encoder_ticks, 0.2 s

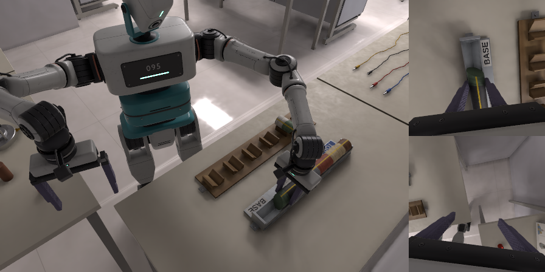R joints 119 41 -103 79 -70 101 -143, 513 -270 259, 0 0 -100, 0 -100 0, 128. L joints 93 32 -104 53 -78 86 -51, 588 301 50, -8 -2 -100, -94 -33 8, 47. Torso joints 364. Base. Camera 985 -110 874, -66 22 -72, 34 94 -3
3404,2518,879,2944,1251,3197,420,128,3106,2414,866,2657,1160,3021,1471,47,364,0,0,2048

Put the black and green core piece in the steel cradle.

3404,2518,879,2944,1252,3197,420,128,3107,2414,864,2657,1159,3024,1472,62,364,0,0,2048
